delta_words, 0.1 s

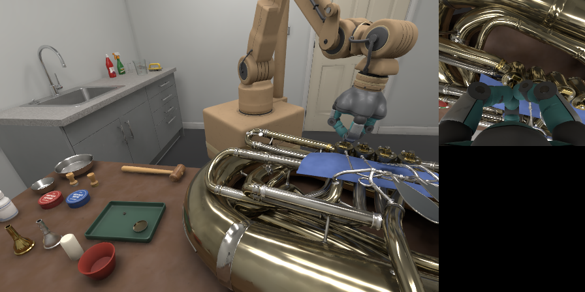R 303 265 485, -15 99 3, 62 11 -78, 3, tips 0 -10 109, 12 7 111, -11 6 111. Camera 511, -4 49 87, 100 8 0

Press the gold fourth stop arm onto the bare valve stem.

R up 1 tipaway 0 close 3t500501499i496498497m502499498
